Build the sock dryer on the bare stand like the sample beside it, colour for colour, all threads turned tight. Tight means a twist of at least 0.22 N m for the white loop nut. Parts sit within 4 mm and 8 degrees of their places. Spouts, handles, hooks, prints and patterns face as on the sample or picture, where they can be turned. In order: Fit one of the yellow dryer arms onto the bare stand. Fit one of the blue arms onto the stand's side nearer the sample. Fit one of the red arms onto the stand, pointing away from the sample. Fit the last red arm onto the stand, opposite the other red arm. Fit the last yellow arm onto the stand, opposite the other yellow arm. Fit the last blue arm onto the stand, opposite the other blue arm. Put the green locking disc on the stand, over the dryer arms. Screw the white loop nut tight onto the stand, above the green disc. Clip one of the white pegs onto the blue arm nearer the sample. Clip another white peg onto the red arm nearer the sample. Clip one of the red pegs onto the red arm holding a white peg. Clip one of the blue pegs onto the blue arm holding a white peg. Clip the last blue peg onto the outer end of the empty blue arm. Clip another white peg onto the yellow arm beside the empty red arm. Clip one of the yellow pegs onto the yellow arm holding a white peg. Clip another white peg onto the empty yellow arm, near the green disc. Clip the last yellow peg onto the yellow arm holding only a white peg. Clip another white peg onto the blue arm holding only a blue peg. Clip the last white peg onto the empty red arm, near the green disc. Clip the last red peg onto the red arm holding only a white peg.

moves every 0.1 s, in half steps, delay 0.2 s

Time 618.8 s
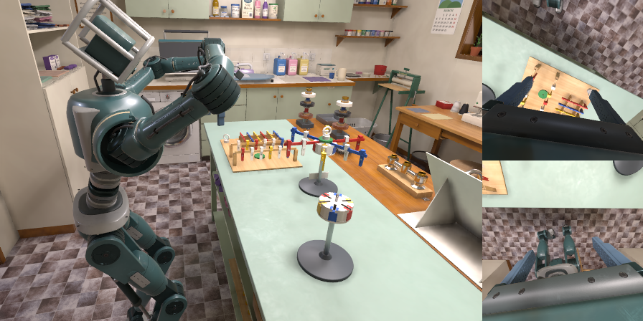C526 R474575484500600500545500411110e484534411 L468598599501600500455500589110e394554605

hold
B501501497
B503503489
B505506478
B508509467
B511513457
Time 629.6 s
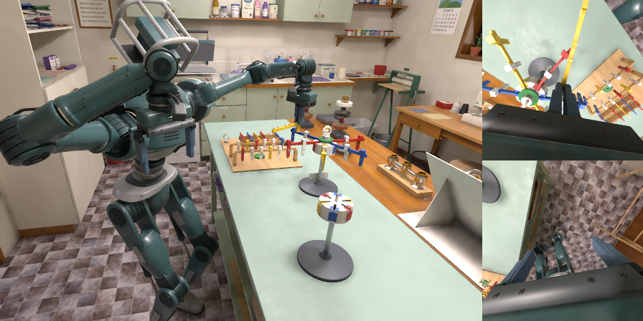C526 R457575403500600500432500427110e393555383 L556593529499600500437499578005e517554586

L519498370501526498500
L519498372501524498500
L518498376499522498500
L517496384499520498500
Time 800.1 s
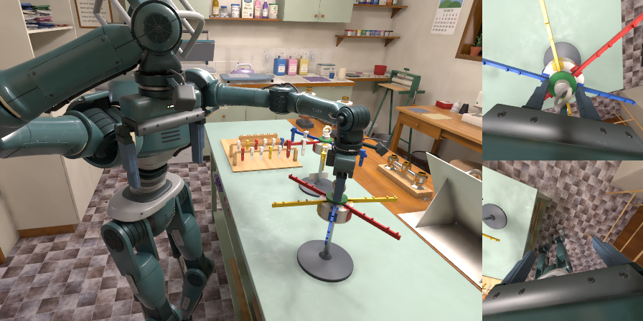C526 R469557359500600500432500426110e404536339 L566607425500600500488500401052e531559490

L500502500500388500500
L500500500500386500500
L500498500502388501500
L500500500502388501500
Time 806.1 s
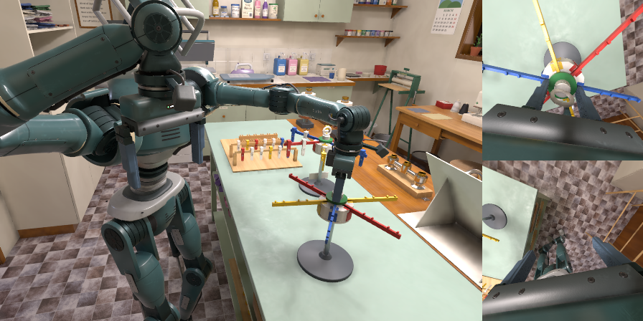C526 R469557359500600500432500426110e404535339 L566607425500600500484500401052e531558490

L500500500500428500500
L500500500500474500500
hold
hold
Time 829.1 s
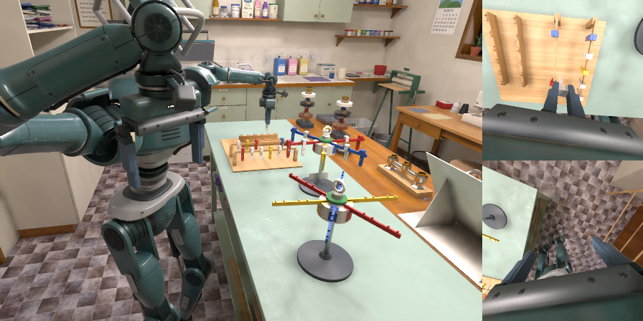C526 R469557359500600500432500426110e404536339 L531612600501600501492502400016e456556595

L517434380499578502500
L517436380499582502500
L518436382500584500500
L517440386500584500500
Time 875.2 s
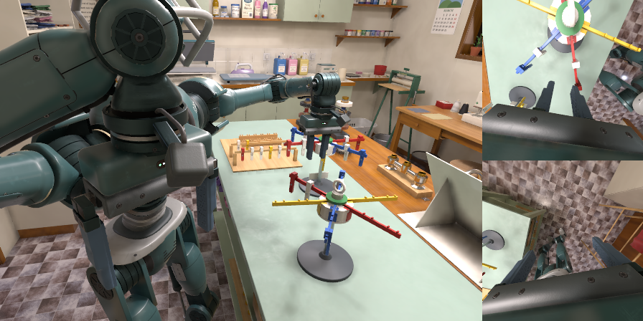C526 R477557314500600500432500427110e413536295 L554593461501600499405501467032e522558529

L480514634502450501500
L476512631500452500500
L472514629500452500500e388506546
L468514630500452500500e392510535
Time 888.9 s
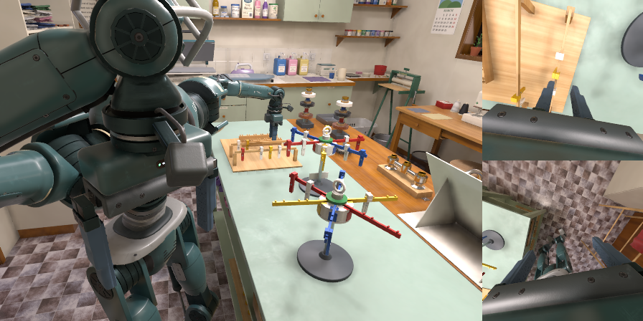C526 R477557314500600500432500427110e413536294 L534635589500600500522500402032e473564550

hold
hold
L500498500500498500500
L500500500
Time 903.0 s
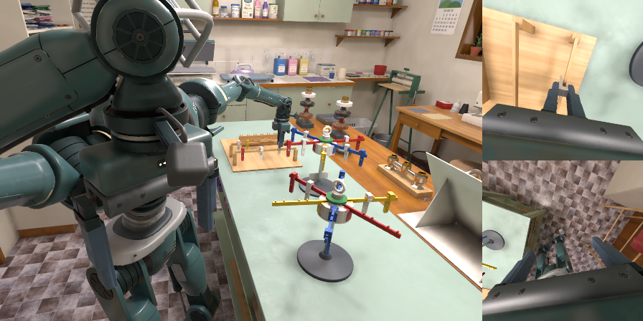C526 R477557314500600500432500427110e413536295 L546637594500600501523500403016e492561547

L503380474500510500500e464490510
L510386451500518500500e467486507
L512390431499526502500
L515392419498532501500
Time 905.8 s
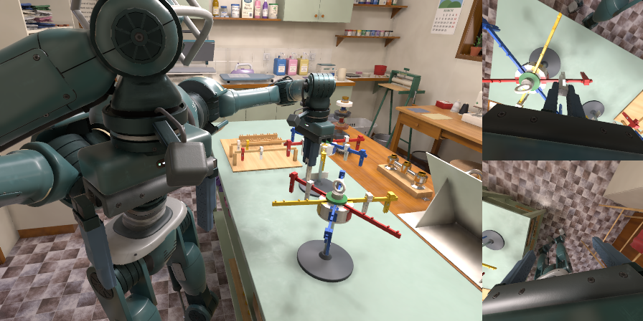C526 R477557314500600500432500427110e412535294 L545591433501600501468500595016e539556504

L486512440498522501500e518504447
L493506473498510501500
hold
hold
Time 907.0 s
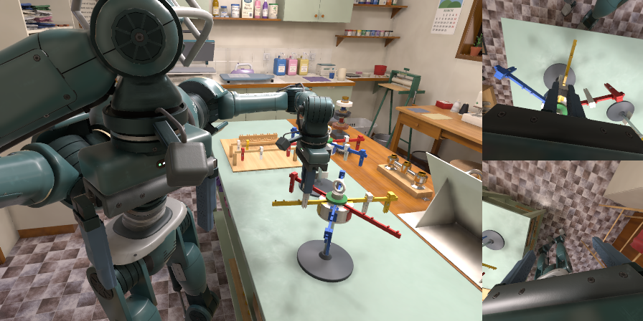C526 R477557314500600500432500427110e413536295 L543603420500600500487500599016e543560494

L501528504
L499522502
L501518498
L501516498
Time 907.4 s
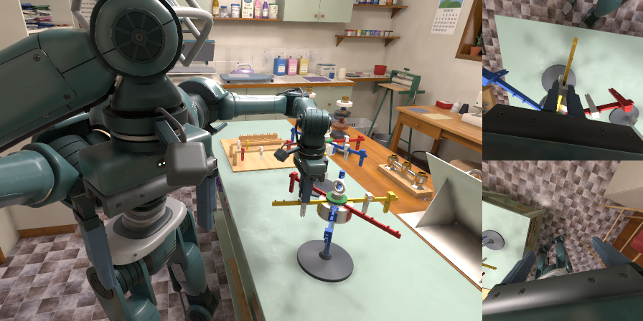C526 R477557314500600500432500427110e413536295 L542610421501600499487501599016e543563496

L501520498
L502520499
hold
hold
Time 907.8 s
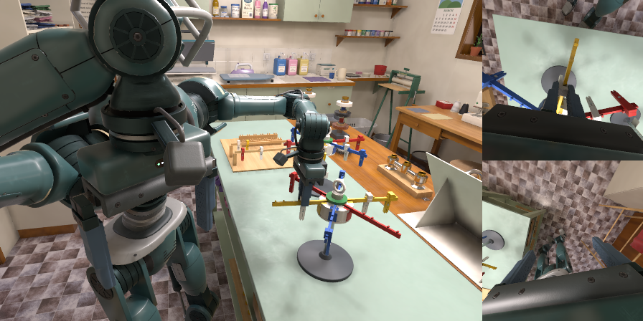C526 R477557314500600500432500427110e413536295 L542612421501600499487501599016e543564495

hold
L502506501500500500511
L502502501
L502500501
hold
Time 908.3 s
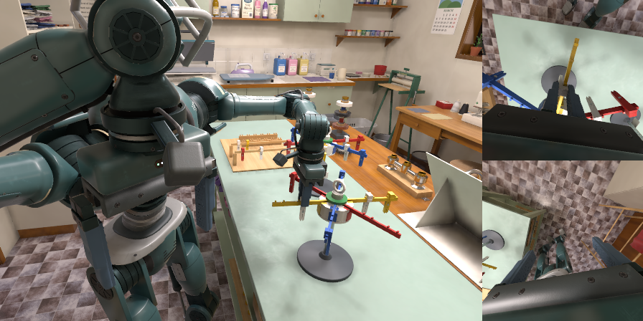C526 R477557314500600500432500427110e413536295 L542612421501600499487501599023e543565495

hold
L500498500
hold
hold
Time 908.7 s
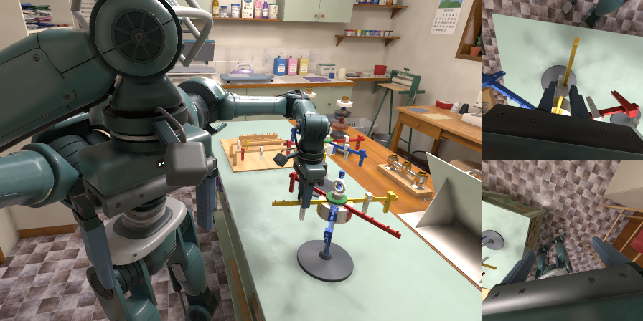C526 R477557314500600500432500427110e413536295 L542612421501600499487501599027e543564495

hold
L500480500
L501460502
L502450513500496500500
L506454529500490500505
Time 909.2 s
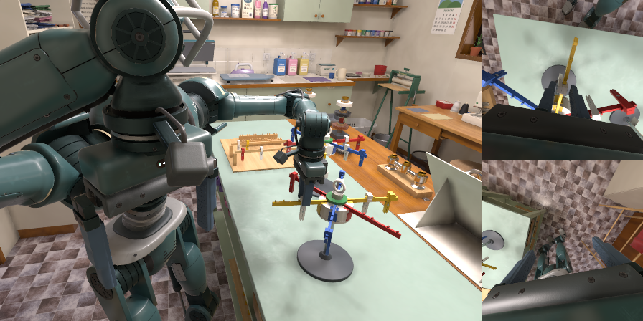C526 R477557314500600500432500427110e413536295 L542608421501600499487501599027e543563495

L515470561500480500500
L523486592502470501500
L527498614500460500500
L526502624500454500500
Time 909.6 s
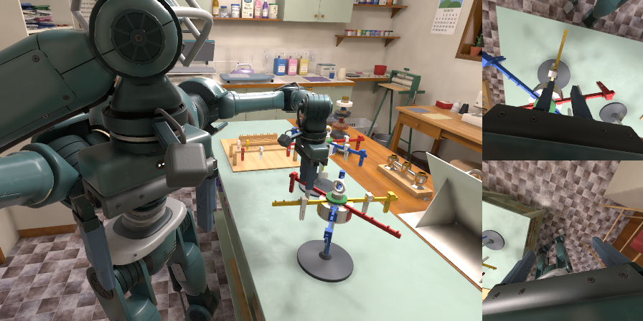C526 R477557314500600500432500427110e413536295 L546601436501600500470501595032e538560506

L527502629500448500500
L525502628502444501500
L520502629502442501500
L518502630502440501500
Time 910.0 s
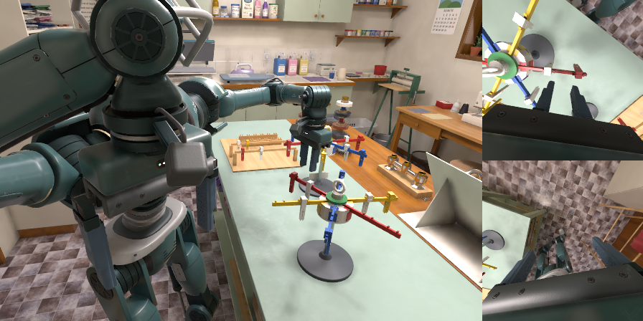C526 R477557314500600500432500427110e413536295 L551601460501600499440501580032e523561528

L514500631500436500500
L512500631500434500500
L505500631500430500500
L499502631502428501500
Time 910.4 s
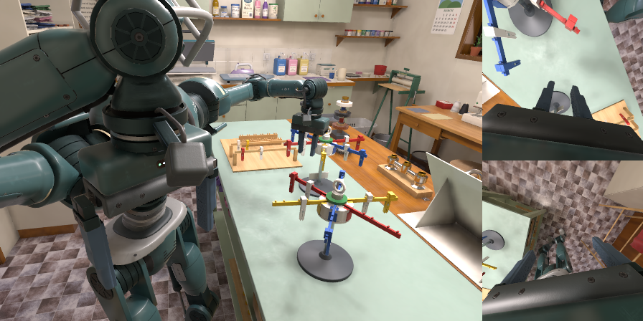C526 R477557314500600500432500427110e413536295 L554601487501600500411501545032e504560542

L491502631502428501500e421500529
L486502631500426500500e424506524
L479502629500426500500
L473502628500426500500
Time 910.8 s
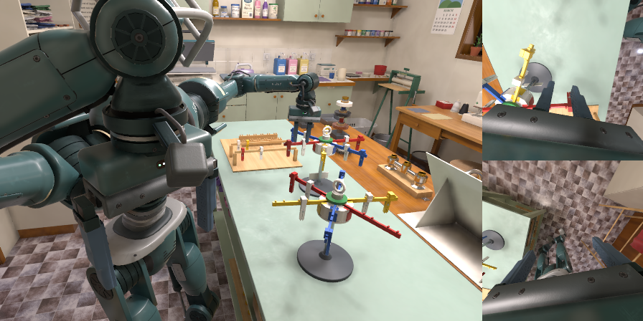C526 R477557314500600500432500427110e413536295 L553601515501600500400501493032e487560548

L465504625502428501500
L460502624502428501500
L452502621502430501500e443500502
L449506618500432500500e444506500
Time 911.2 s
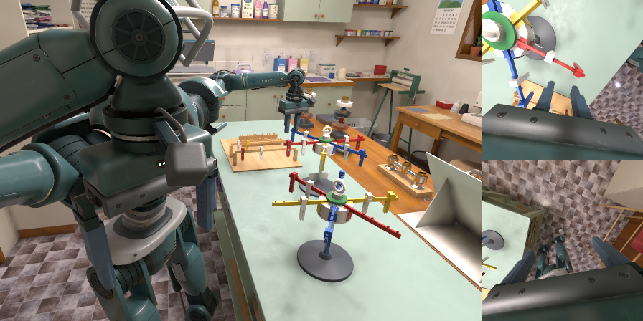C526 R477557314500600500432500427110e413536295 L546602542500600500418500443032e472559550

L447526609500438500500e452506499
L447544601502442501500e459506498
L447560597502446501500
L445566596502450501500
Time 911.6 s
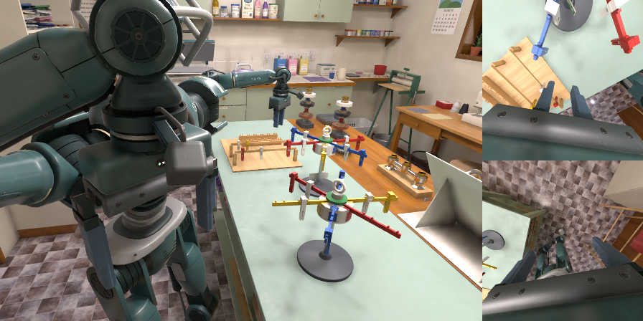C526 R477557314500600500432500427110e412536294 L534607566500600500453500412032e462560550

L441570593500452500500
Re500502500 L439570593500454500500e484518497
L438570590502456499500e494526500
L438570590502458501500e502526499
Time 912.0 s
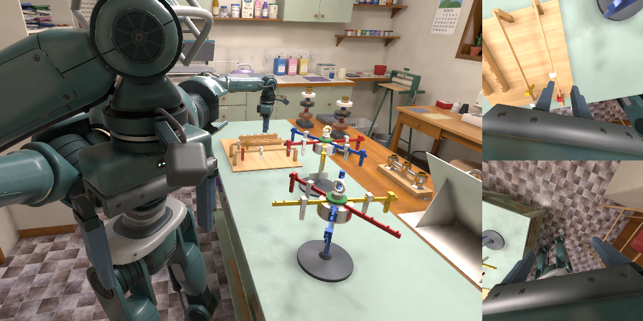C526 R477557314500600500432500427110e412536294 L522622586500600499487499401032e458562549

L439566586500462500500e515526500
L445560580500468500500e523526499
L457548562502476501500
L471532543502486501500
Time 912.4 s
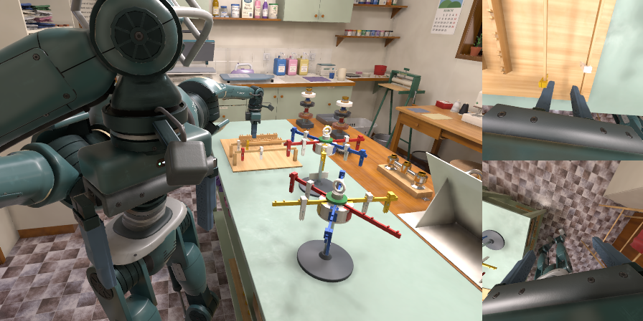C526 R477557314500600500432500427110e413536294 L509636604500600499516499401032e460568549

L487514521502494499500
L496504507
hold
hold
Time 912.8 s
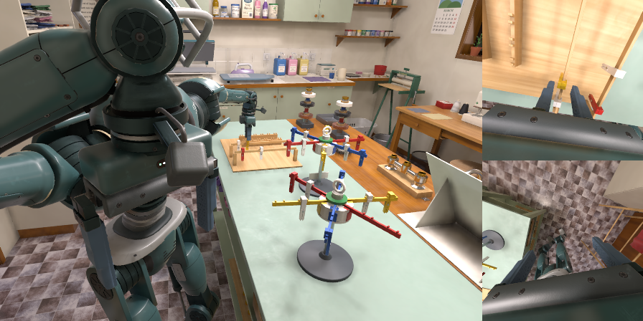C526 R477557314500600500432500427110e413536295 L505640610501600500523500403032e463570550

hold
hold
L500516500499500502500
L499530502
L502532501
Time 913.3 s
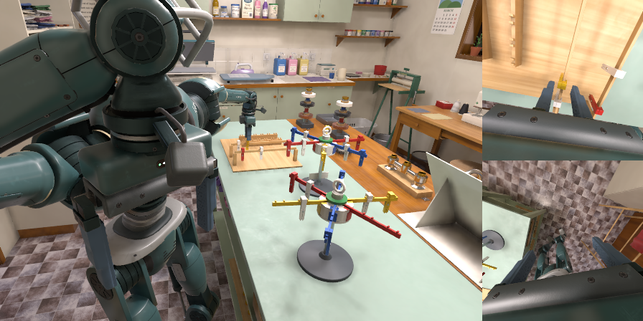C526 R477557314500600500432500427110e413536295 L505641610500600500523500403032e464571549

L502524501
L500512500
L500504500
hold
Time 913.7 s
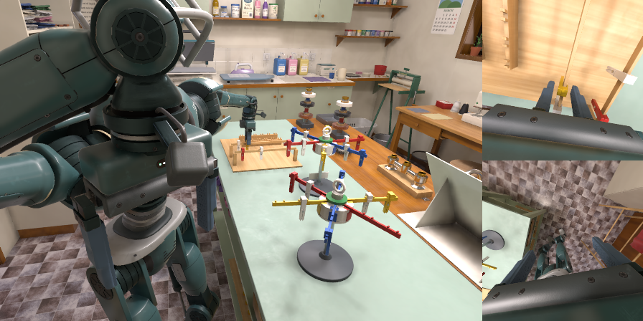C526 R477557314500600500432500427110e413536295 L505647610500600500523500403032e466573549

L500500500500500500468
hold
hold
hold
hold
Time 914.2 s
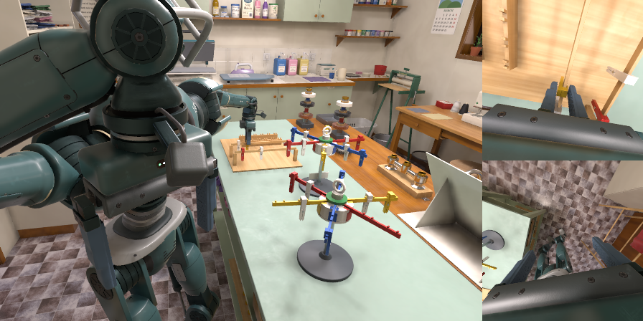C526 R477557314500600500432500427110e413536295 L505647610500600500522500403017e466573549

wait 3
L499480502
L499454504
L496420505
L499396502e480456503
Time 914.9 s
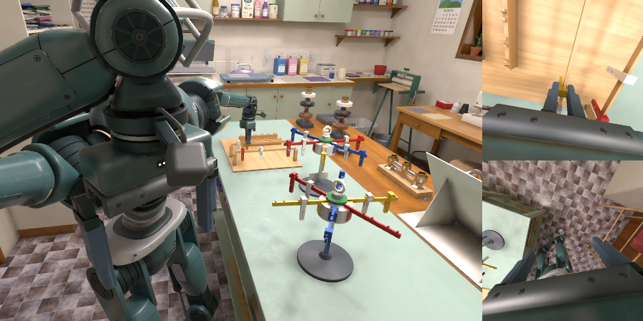C526 R477557314500600500432500427110e413536295 L505644610500600500522500403016e465571550

L510400493500504500500e487462502
L527414481500508500500
L554430464499514502500
L578436446498522501500
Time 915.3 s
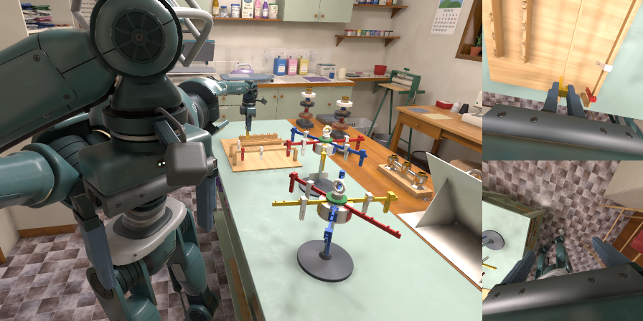C526 R477557314500600500432500427110e412535294 L506624609500600500521500402016e462562550

L593438433498526499500
L596438430498528499500e534484499
L594438430500532500500e542494500
L594438430500534500500
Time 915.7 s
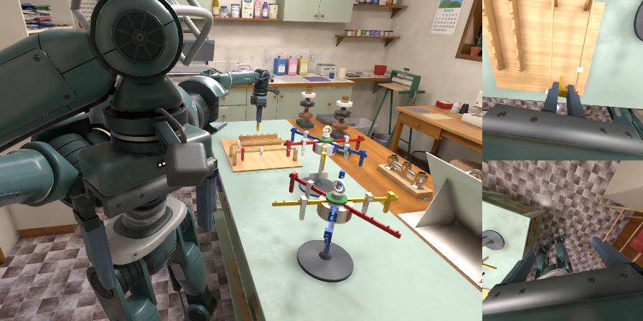C526 R477557314500600500432500427110e413536294 L523610598500600500505500400016e467557550

L592438429498534499500
L593440425498536499500
L594448421500540500500
L593460419500544500500
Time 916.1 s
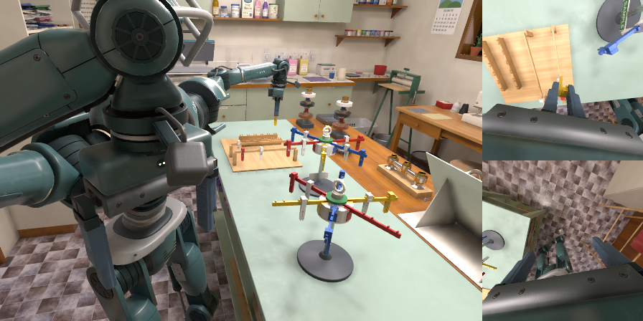C526 R477557314500600500432500427110e413536294 L542596583500600500481499402016e479555549

L589472416498546499500
L583480416498546499500
L555486441500532500500
L525490472500516500500
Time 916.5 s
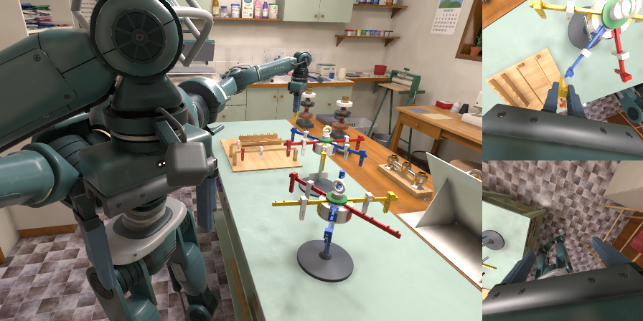C526 R477557314500600500432500427110e413536294 L561588565500600499450499413016e495557545

L510492488499506498500
L507492490499506498500
L510492488500506500500
L510492488500506500500
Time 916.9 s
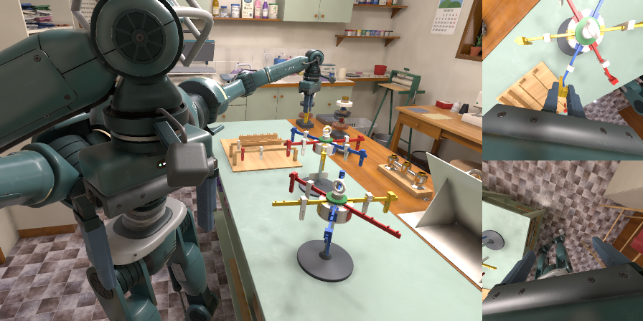C526 R477557314500600500432500427110e413536294 L567586559500600499440499420016e499558544

L509492490500506500500
L507492490500506500500
L507492490500506500500
L510492488500506500500
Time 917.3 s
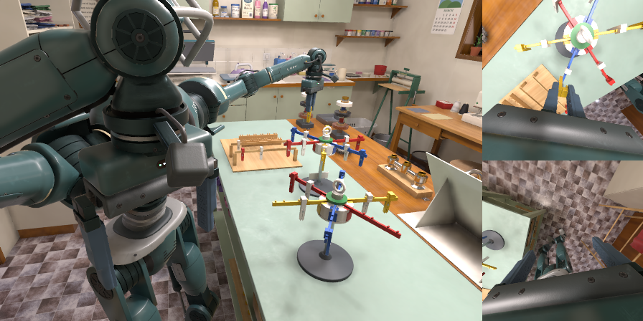C526 R477557314500600500432500427110e413536294 L569585557500600499436499423016e502558543

L510492488500506500500
L510492488500506500500
L509490490500506500500e512498493
L509488490502506501500e512498493
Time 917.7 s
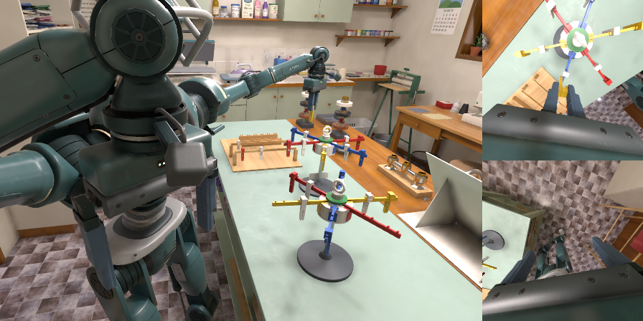C526 R477557314500600500432500427110e413536294 L571583554500600499433499426016e504559541

L509490490502506501500
L507492490500506500500
L514486479500512500500
Re499500502 L533478445500532500500e521464485
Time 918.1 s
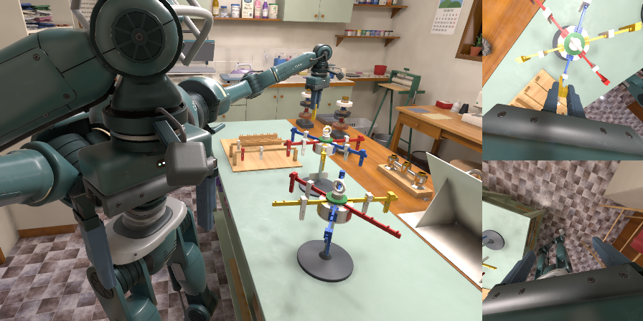C526 R477557314500600500432500427110e412536294 L573581552500600500430500429016e507558540

L550472408500552500500
L558476375500572500500
L552484357501582498500
L529504365500576500500
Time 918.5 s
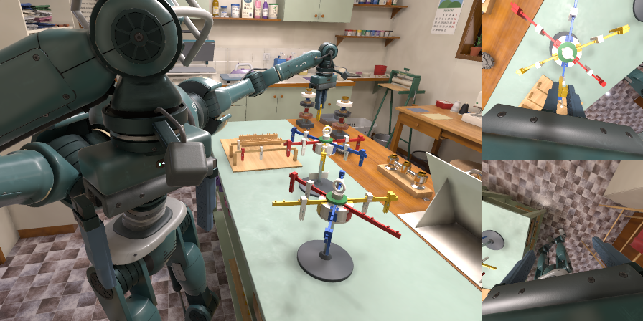C526 R477557314500600500432500427110e412535295 L579578540500600499415499447016e513552536

L511514372498574499500
L497516370498574499500
L483516368498572499500e515492486
L467516371498568501500e512490487
